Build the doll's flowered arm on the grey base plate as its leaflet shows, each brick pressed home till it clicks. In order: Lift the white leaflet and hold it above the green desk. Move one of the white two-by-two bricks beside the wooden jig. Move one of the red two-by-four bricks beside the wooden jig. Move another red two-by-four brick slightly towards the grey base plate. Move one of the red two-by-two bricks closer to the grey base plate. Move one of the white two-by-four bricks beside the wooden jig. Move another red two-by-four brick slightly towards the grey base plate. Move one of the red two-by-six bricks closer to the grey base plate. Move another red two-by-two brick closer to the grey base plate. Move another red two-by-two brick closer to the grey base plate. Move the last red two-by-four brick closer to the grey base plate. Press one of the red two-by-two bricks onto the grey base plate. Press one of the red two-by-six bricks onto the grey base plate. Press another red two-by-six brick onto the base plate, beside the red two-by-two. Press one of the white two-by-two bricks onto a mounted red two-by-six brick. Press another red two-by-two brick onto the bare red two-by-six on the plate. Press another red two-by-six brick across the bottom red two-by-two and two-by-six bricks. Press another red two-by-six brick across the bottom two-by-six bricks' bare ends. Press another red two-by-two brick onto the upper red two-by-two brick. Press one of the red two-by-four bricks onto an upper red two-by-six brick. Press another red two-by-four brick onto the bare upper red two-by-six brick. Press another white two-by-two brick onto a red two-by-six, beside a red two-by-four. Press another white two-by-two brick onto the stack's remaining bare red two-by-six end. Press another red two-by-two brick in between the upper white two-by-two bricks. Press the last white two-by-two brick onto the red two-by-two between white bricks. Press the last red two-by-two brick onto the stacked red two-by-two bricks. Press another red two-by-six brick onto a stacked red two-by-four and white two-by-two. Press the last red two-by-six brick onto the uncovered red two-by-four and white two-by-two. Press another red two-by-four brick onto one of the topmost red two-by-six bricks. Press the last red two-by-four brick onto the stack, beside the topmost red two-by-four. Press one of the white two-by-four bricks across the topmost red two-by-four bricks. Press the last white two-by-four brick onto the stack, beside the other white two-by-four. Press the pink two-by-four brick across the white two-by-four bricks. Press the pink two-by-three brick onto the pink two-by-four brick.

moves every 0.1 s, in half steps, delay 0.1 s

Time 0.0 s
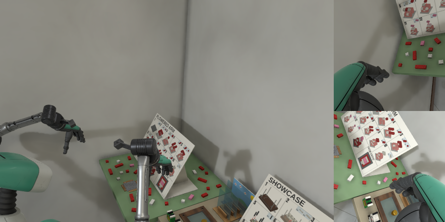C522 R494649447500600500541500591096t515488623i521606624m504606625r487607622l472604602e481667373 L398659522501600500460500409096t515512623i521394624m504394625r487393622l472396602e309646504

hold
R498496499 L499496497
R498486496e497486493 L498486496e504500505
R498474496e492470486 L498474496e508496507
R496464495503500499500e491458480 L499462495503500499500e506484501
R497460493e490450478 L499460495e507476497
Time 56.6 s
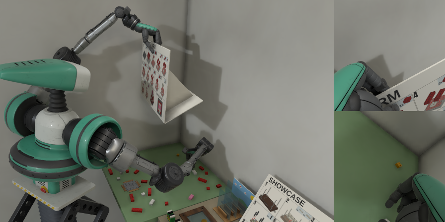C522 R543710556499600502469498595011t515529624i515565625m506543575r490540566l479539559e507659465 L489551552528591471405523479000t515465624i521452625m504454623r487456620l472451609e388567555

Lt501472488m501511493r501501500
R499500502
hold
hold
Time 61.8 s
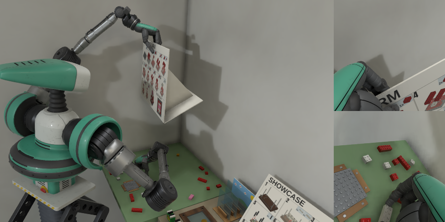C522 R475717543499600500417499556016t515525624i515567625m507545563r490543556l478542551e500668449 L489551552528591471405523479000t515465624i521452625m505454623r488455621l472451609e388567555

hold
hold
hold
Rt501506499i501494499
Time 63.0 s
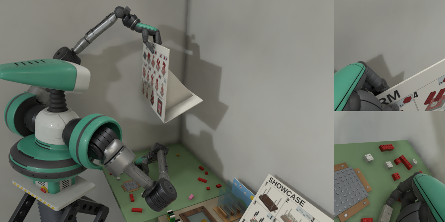C522 R475717543500600500417499556023t515521625i515572626m507545563r490543556l478542551e500668450 L489551552528591471405523479000t515465624i521452625m505454623r488455621l472451609e388567555

Rm500498507r500498507l501498505 Lt502472489i497523487m501511492
Rm500500506l500499503
R500498500m500500505r500500504
R499488502m500500502r500500502l500500502
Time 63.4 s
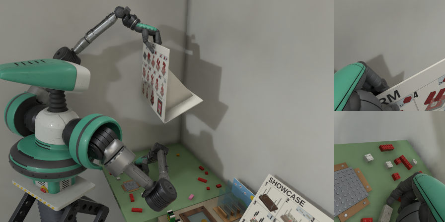C522 R475717543500600500417499556023t515520625i515573626m507543572r490540563l478540556e500668450 L489551552528591471405523479000t515465624i521452625m504454623r488455621l472451609e388567555

R499470502500498500500m500500502r500500502
R490462517500494500500r500500502
R475468546502492501500l501500502
R470484557502490501500
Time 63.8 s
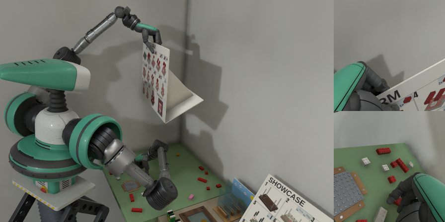C522 R474712546499600500416499554023t515520625i515573626m507543574r490540565l478540558e500668455 L489551552528591471405523479000t515465624i521452625m504454623r488455621l472451609e388567555

R476498548500492500500
R484502530
R493500512500498500500
hold
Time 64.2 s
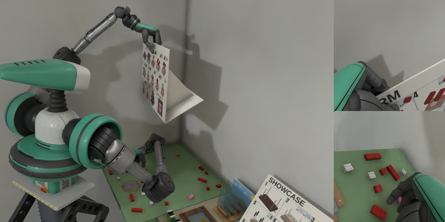C522 R469711555499600500413499550023t515520625i515573626m507543574r490541566l479539559e498670463 L489551553528591471405523479000t515465624i521452625m504454623r488455621l472451609e388567555

hold
hold
R492504498502502501500t500506500i500494500
R486508496
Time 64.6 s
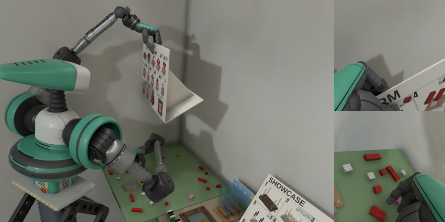C522 R469711555499600500413499549023t515521625i515573626m507543574r490541566l479539559e498670463 L489551552528591471405523479000t515465624i521452625m504454623r488455621l472451609e388567555

Ri500494500
R497502498500502500500i500497499
R498508499t501506499i501493499m500500499r500500499l500500499
R500516500t500502500i500498500m500501500r500499500l500499500
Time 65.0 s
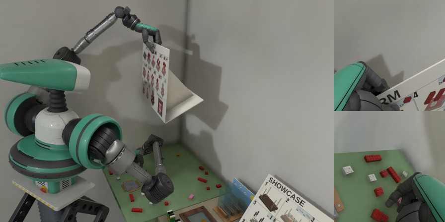C522 R468713554499600501414498551013t515526625i515566625m507543574r490541566l479539559e497671462 L489551552528591471405523479000t515465624i521452625m504454623r488455621l472451609e388567555

R500520500t500503499i500498499
R500522500t499499500i499502500r500500501l500500501
R498518499
R498510499
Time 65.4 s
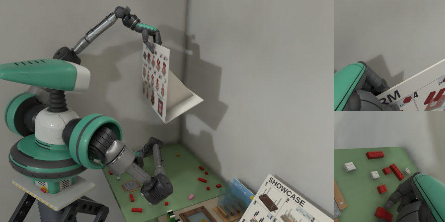C522 R468717554498600501414498551010t515529624i515564625m507544574r490540566l479539560e496672462 L489551552528591471405523479000t515465624i521452625m504454623r488455621l472451609e388567555

hold
hold
R500504500
hold
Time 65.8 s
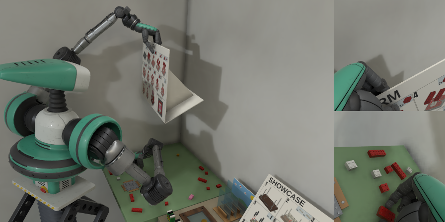C522 R468718554499600501414498551011t515529624i515565625m507544574r490540567l479539560e496672462 L489551552528591471405523479000t515465624i521452625m504454623r488455621l472451609e388567555

hold
Rt500502500i500498500
R499504502t500504500i500496500
hold
Rt500504500i501496500
R498504499t500504500i501496500
